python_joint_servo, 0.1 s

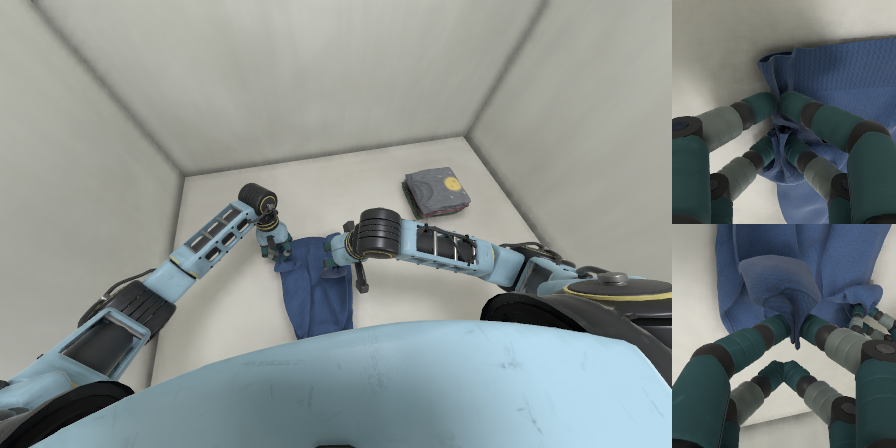R joints 22 39 -58 138 30 -92 -20, 324 -58 956, 27 24 -93, -7 97 23, 0, tips 18 -1 131, 19 15 131, -19 4 131, -19 -5 132. L joints 35 21 -55 82 -132 97 -43, 415 104 833, -21 -1 -98, 1 -100 1, 0, tips 19 4 128, 19 -12 128, -19 -11 133, -19 6 132. Torso joints 796. Base. Camera 118 -13 1479, 49 -10 -87, -19 -98 0
right.servo_j([0.377, 0.680, -1.009, 2.415, 0.528, -1.603, -0.341])
right.gripper.move(0.000)
right.move_thumb(0.018, -0.001, 0.131)
right.move_index(0.019, 0.015, 0.131)
right.move_middle(-0.019, 0.004, 0.131)
right.move_ring(-0.019, -0.005, 0.132)
left.servo_j([0.603, 0.361, -0.963, 1.439, -2.301, 1.690, -0.757])
left.gripper.move(0.000)
left.move_thumb(0.019, 0.004, 0.128)
left.move_index(0.019, -0.012, 0.128)
left.move_middle(-0.019, -0.011, 0.133)
left.move_ring(-0.019, 0.006, 0.132)
torso.move(0.796)
base.move(0.000, 0.000, 0.000)

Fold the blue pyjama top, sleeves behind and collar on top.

right.move_thumb(0.018, 0.029, 0.107)
right.move_index(0.019, -0.031, 0.095)
right.move_middle(-0.019, -0.038, 0.092)
right.move_ring(-0.019, 0.038, 0.092)
left.servo_j([0.650, 0.307, -1.008, 1.417, -2.336, 1.764, -0.712])
left.move_thumb(0.019, -0.005, 0.124)
left.move_index(0.019, 0.003, 0.120)
left.move_middle(-0.019, 0.037, 0.092)
left.move_ring(-0.019, -0.040, 0.090)
